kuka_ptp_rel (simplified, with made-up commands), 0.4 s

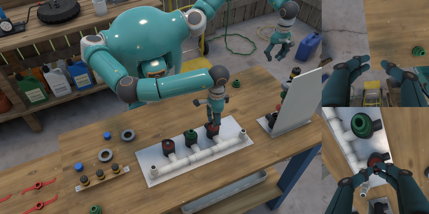R joints 111 17 -68 69 88 -96 -89, 485 113 948, 1 0 -100, -97 26 0, 8, tips 0 -12 146, 12 12 146, -12 14 147. L joints 76 134 -74 113 -65 71 -100, 282 553 969, 0 -1 -100, -13 -99 1, 24, tips 0 21 145, 12 -20 146, -12 -20 146. Torso joints 433. Base. Camera 1012 -249 1725, -65 19 -73, 37 93 -9

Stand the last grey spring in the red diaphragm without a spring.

R: PTP_REL {A1 -2.15, A2 0.71, A3 -0.44, A4 1.72, A5 -1.35, A6 1.94, A7 0.28}
R: GRIP(0.0)
